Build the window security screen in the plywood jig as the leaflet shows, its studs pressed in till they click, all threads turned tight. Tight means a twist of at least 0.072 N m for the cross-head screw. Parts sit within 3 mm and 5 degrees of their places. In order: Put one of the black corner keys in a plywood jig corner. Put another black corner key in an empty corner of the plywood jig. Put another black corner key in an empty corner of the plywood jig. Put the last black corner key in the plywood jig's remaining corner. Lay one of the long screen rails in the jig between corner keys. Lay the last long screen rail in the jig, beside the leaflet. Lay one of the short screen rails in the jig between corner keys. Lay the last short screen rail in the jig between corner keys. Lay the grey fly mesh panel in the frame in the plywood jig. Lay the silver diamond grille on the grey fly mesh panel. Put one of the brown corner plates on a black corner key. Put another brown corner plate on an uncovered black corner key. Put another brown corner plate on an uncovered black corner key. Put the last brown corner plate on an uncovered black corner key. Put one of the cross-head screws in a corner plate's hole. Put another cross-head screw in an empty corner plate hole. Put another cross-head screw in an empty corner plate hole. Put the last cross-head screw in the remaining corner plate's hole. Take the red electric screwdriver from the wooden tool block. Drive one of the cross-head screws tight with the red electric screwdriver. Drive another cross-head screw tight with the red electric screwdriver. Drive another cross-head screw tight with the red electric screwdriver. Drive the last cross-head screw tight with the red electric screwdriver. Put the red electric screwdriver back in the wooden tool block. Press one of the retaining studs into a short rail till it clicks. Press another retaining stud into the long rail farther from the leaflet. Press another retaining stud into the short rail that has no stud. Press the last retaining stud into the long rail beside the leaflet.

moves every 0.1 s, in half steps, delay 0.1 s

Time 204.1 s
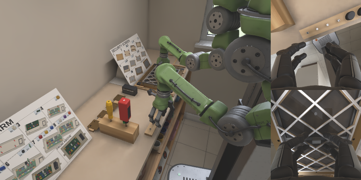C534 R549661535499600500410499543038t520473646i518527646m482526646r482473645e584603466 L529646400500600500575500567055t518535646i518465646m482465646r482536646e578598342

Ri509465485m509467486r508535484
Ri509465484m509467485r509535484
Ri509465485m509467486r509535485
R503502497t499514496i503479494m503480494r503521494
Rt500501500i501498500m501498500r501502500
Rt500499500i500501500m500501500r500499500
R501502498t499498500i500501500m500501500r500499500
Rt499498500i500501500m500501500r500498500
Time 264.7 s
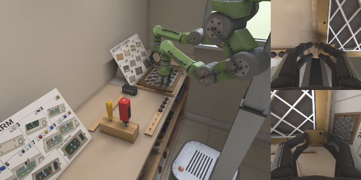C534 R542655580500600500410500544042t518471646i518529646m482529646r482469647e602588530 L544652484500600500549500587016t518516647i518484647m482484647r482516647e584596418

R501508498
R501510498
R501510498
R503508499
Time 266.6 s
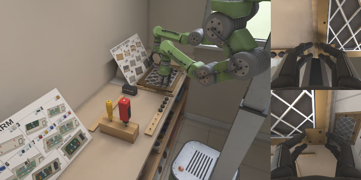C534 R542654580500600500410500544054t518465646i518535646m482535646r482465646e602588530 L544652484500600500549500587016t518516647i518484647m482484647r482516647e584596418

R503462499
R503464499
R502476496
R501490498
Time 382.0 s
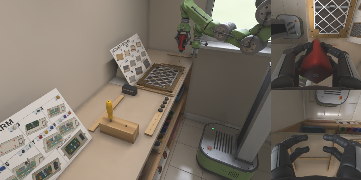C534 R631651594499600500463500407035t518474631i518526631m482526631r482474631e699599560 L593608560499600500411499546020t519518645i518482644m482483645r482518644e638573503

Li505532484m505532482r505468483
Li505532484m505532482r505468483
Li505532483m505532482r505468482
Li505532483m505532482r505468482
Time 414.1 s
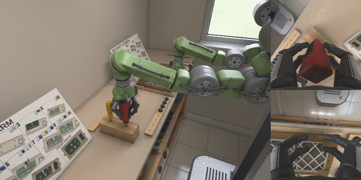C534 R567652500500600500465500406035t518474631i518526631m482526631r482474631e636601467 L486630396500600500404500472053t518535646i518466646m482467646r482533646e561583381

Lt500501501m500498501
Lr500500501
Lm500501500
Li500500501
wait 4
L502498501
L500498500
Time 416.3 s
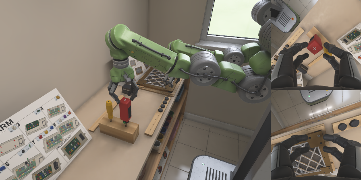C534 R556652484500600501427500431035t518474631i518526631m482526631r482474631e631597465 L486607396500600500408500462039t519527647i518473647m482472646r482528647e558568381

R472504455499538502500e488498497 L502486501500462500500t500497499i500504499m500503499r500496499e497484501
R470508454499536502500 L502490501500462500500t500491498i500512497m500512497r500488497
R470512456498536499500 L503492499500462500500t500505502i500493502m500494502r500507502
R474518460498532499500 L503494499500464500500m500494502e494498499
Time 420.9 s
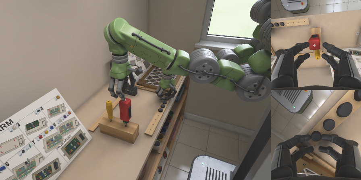C534 R546666469500600500405500468026t518479631i518521631m482513631r482487631e623599462 L486604396500600500446500416035t519526647i518475647m482474646r482526647e557567381

Rm500495500r500505500
Rm500495500r500505500
Rm500495500r500505500
Rt500505498i500496498m500497498r500503498
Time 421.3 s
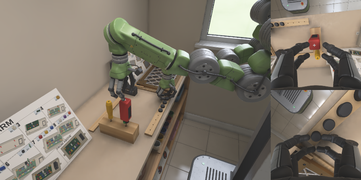C534 R546666469500600500405500468026t518479631i518521631m482507631r482493631e623599462 L486604396500600500446500416035t519526647i518475647m482474646r482526647e557567381

Rt500509497i500490496m500493495r500507495
Rt500511495i500486494m500489492r500511492
Rt500509496i500487494m500489493r500511493
Rt500509496i500486494m500489493r500512493
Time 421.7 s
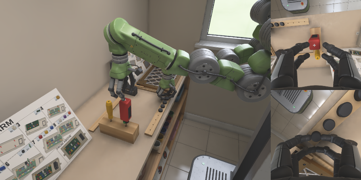C534 R546666469500600500405500468020t518483630i518519630m482506630r482494630e623599462 L486604396500600500446500416035t519526647i518475647m482474646r482526647e557567381

hold
hold
Lt500503501i500497501m500497501r500503501
Lt500514503i500486503m500486503r500514503
Lt500531503i500469503m500469503r500531503
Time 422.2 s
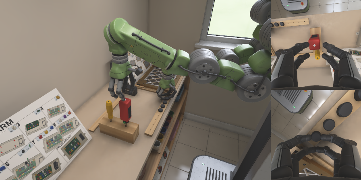C534 R546666469500600500405500468019t518483630i518519630m482506630r482495630e623599462 L486604396500600500446500416044t519530648i518471648m482470648r482530648e557567381

Lt500538500i500460500m500459500r500541500
Lt500530498i500465497m500465497r500535497
Lt500517497i500479496
Lt500510497
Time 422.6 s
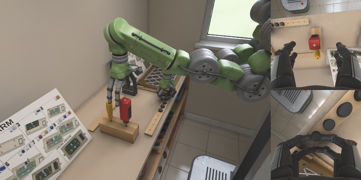C534 R546666469500600500405500468019t518483630i518519630m482506630r482495630e623599462 L486604396500600500446500416125t519570648i518429648m482429648r482572648e557567381

Rr500511493 Lt500506498
Rm500490493r500510493 Lt500503499
R502496501m500489493r500511493 Lt500494501i500502500m500502500r500497500
R502486501 Lt500486501i500508500m500508500r500492500
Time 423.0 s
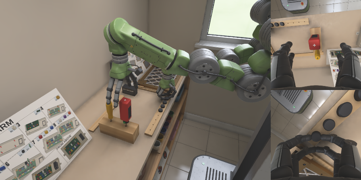C534 R546666469500600500405500467019t518483630i518519630m482506630r482494630e623599462 L486604396500600500446500416126t519574647i518427647m482427647r482573647e557567381

R502474501 Lt500488500i500511500m500511500r500489500
R501462503500502500500 Lt500491499i500511499m500511499r500490499
R501454507500506500500 Lt500495499i500510499m500510499r500490499
R495452522500516500500 Lt500495500i500511500m500511500r500490500
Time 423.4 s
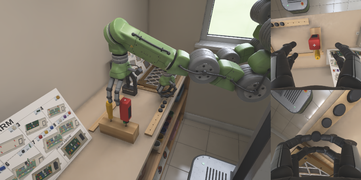C534 R545659470500600500405500469019t518483630i518519630m482506630r482494630e623596462 L486604396500600500446500416103t519559647i518441647m482441647r482560647e557567381

R488454541500526500500 Lt500495500i500512500m500512500r500489500
R484462550500532500500 Lt500494500i500512500m500512500r500488500
R483472552501534498500 Lt500493500i500512496m500512496r500489498
R483478554501536498500 Lt500492500i500512490m500512490r500488492
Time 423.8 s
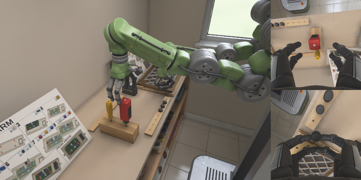C534 R542651480500600500400500491019t518483630i518519630m482506630r482494630e618591466 L486604396500600500446500416081t519552647i518455646m482455646r482546646e557567381

R483482554500536500500 Lt500492500i500513485m500513485r500488487
R485488553500536500500 Lt500492496i500511488m500511488r500488486
R485490553502534501500 Lt500491492i500510493m500510493r500490491
R483494552502534501500 Lt500491489i500503498m500503498r500497496
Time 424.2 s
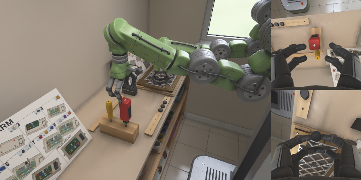C534 R538648491501600500402501518019t518483630i518519630m482506630r482494630e612587470 L486604396500600500446500416054t519541643i518471631m482471631r482530632e557567381

R483498552502534501500 Lt500488488i500503500m500503500r500497499
R486502546502532501500 Lt500490492i500502500m500502500r500497500
R487508538501526503500 Lt500493497i500501500m500501500r500499500
R493516525501516503500 Lt500501503i500508497m500508497r500492497
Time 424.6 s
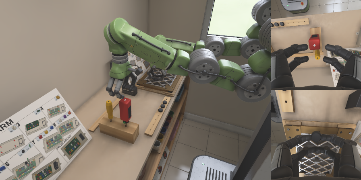C534 R534649501501600500409501540019t518483630i518519630m482506630r482494630e607585475 L486604396500600500446500416039t519528632i518473631m482473631r482527631e557567381

R499520513499508502500 Lt500506502i500501500m500501500r500499500
R503514503500504500500 Lt500500497
Lt500497496i500497501m500497501
hold
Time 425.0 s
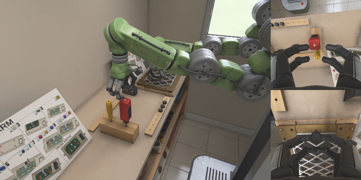C534 R533652503501600500410501544019t518483630i518519630m482506630r482494630e606586476 L486604396500600500446500416038t519529631i518475631m482475631r482525631e557567381

Lt500497500
hold
Lt500498500
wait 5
R504516500
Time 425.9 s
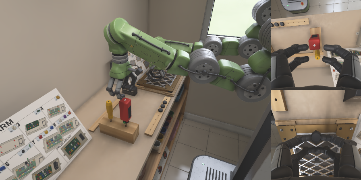C534 R533652503500600500410500544019t518483630i518519630m482506630r482494630e606586476 L486604396500600500446500416036t519526631i518474631m482474631r482526631e557567381

R504534500
R502536501
R502528501
R504522500
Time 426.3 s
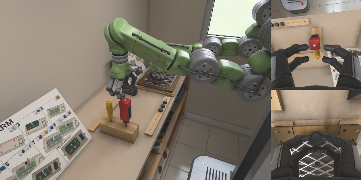C534 R533658503501600500410501544019t518483630i518519630m482506630r482494630e605588476 L486604396500600500446500416036t519526631i518474631m482474631r482526631e557567381

R503514499
R503510499
R503508499501500503500
hold
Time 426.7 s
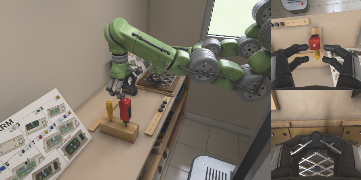C534 R533662503500600500410500544019t518483630i518519630m482506630r482494630e606589476 L486604396500600500446500416036t519526631i518474631m482474631r482526631e557567381

hold
hold
R502500501t500513492i500480489m500483488r500517488
R502502501t500516490i500476485m500479484r500521484
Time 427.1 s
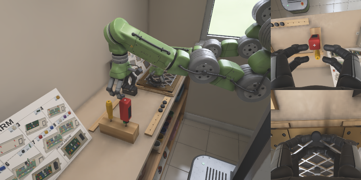C534 R533662503500600500410500544019t518484630i518519630m482506629r482495630e606590476 L486604396500600500446500416036t519526631i518474631m482474631r482526631e557567381

R503504499
R504506500t500517490i500474485m500478484r500522484
R504510500
R504512500 L502498501
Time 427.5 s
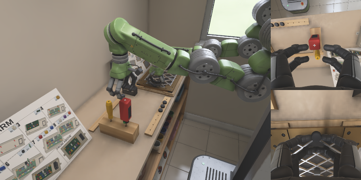C534 R533663503499600500410499544019t518484630i518519630m482505629r482495630e606590476 L486604396500600500446500416036t519526631i518474631m482474631r482526631e557567381

R503516499
R503518499
R504520500
R504520500
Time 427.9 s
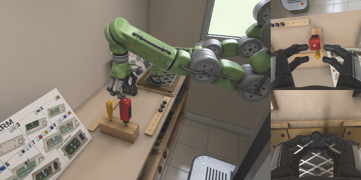C534 R533663503498600500410499544019t518484629i518519630m482505629r482495630e606590477 L486603396500600500446500416036t519526631i518474631m482474631r482526631e557567381

hold
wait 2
R504510500
R504500500t500513494i500480490m500483489r500517488
Rt500504498i500492498m500493497r500507497
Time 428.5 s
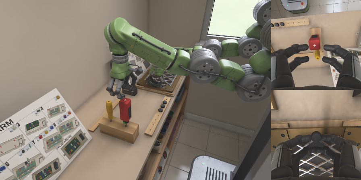C534 R533663503499600500410499544019t518484630i518519630m482505629r482495630e606590477 L486604396500600500446500416036t519526631i518474631m482474631r482526631e557567381

R503500499501500498500t500499499i500499500m500500501r500500501
Rt500499499i500501500m500501500r500499500
Rt500499500i500502500m500502499r500499499
Rt500498500i500502500m500502499r500498499
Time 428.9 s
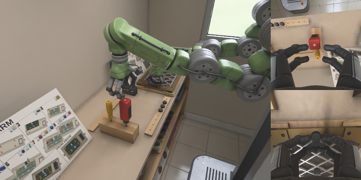C534 R533663503500600500410500544023t518482629i518521630m482507630r482493631e606590476 L486604396500600500446500416036t519526631i518474631m482474631r482526631e557567381

Rt500494501i500505499m500506499r500493499
Rt500489501i500512500m500517500r500482500
Rt500492501i500512500m500517501
Rt500496501i500506501r500487501
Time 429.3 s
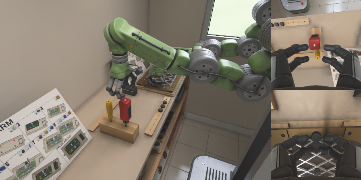C534 R533663503500600500410500544041t518473630i518530630m482520630r482480630e606590476 L486604396500600500446500416036t519526631i518474631m482474631r482526631e557566381

Rt500494501i500497500
Rt500498500
Rt500499500i500495500r500499500
Rt500502500
